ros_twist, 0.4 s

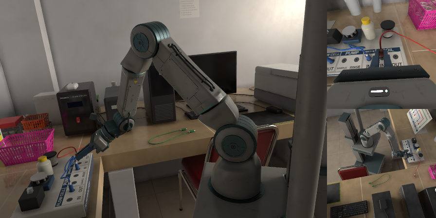R 644 -31 83, 74 42 -53, 49 -87 -1, 12. Base. Camera 69 629 486, 29 -91 -29, -96 -28 -8

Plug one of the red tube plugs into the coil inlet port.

twist: {linear: {x: 0.000, y: 0.000, z: 0.000}, angular: {x: 0.00, y: 0.00, z: 0.00}}
gripper: {position: 0.000}
cmd_vel: {linear: {x: 0.000, y: 0.000}, angular: {z: 0.000}}
